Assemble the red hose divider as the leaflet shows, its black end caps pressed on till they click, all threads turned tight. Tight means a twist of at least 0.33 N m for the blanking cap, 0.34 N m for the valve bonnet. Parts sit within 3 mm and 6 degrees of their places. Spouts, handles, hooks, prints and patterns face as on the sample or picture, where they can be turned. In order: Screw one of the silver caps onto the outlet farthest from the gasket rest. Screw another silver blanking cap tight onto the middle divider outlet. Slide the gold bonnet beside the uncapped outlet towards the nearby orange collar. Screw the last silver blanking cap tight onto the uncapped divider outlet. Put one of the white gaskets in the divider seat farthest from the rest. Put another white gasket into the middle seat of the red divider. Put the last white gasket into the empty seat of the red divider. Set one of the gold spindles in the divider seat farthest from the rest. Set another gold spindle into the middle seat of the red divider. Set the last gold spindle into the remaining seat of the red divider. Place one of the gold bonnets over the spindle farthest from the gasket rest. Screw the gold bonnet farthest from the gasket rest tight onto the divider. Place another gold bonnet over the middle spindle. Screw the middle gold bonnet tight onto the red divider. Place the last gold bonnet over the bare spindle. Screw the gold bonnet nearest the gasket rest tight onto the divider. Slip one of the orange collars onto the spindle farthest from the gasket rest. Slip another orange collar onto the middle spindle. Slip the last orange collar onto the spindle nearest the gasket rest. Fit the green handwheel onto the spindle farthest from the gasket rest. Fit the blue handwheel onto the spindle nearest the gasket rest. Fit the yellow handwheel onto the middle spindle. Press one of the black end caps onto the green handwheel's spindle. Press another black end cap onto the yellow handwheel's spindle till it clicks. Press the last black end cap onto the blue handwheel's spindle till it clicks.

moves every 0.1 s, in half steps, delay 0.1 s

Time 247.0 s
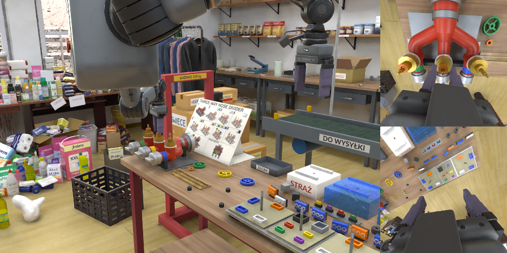C515 R581543492500600500534500406094e558457423 L459613658499600499547500412034e446564569

L557456457500496500500
L578488437498494501500
L585518432498494501500
L584536434500496500500e502522450
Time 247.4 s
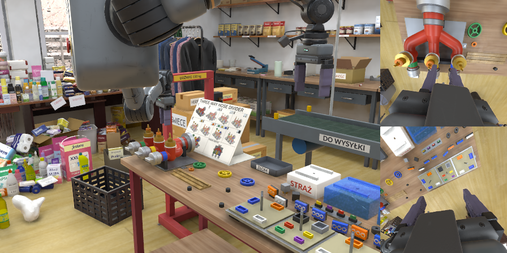C515 R582543492500600500534500406094e558457424 L470604649499600499550500413034e451567563

L585540433500496500500e497518453
L580550436500494500500e499514458
L572562442501494497500
L556582455499496498500
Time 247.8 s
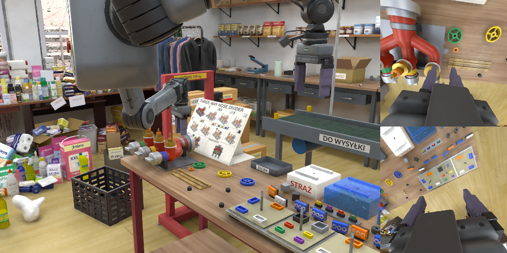C515 R582543492500600500534500406094e558457424 L488613635499600500553500415034e451571553

L533600472500496500500
L516600488502496499500
L505590496
L500568500
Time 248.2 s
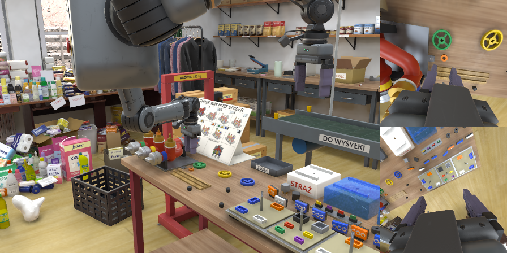C515 R581543492500600500534500406094e558457424 L497633628499600500556500417034e452572550

L499544503
L501524502
L500508500
hold
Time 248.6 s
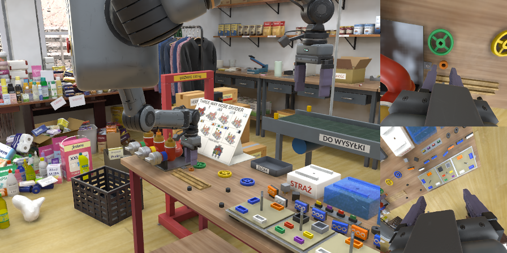C515 R581543492500600500534500406094e558457423 L497645628500600500556500417034e452571551

hold
hold
L500508500
L501518502
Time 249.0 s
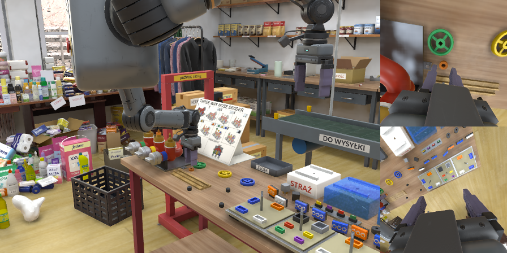C515 R581543492500600500534500406094e558457423 L497645628500600500556500417034e452571551

L501526502
L500528500
L500526500
L500518500
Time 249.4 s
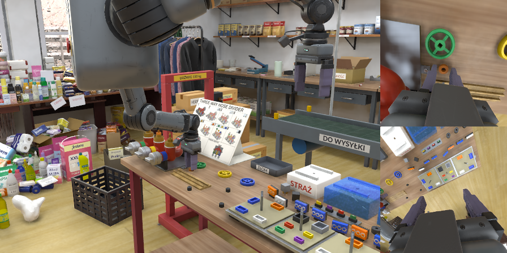C515 R581543492500600500534500406094e558457423 L497651628500600500556500417034e453571552

L500510500
hold
hold
L500498500500498500466
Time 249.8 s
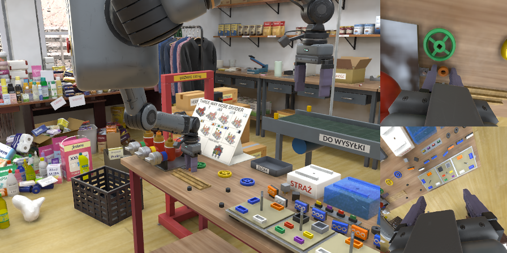C515 R581543492500600500534500406094e558457423 L497653628500600500556500417034e454570553

L500500500
hold
hold
hold
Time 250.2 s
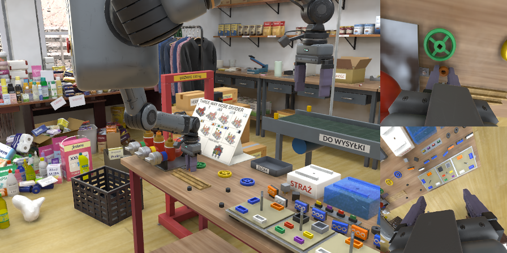C515 R581543492500600500534500406094e558457423 L497653628500600500557500418023e454570553

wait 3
L500488500
L500472500
L500450500500504500500
L500426500500506500500
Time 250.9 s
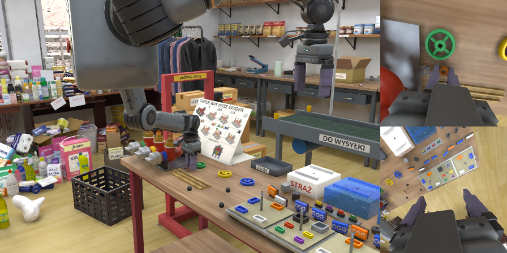C515 R581543492500600500534500406094e558457423 L497650628500600500557500418023e453571552

L500404500498510501500
L495392503498516501500
L480388510500518500500
L463394516500518500500
